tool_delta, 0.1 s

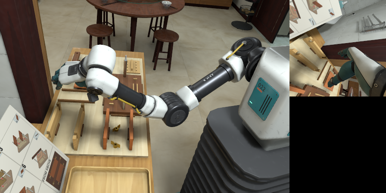R -192 533 676, -2 84 54, -100 0 -4, 96, tips 15 -12 123, 21 106 124, 4 106 125, -13 107 122, -28 104 102. Base. Camera 777, 7 63 77, 99 -10 0

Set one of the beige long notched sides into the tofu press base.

R502501499500500500500t500500500r500500500
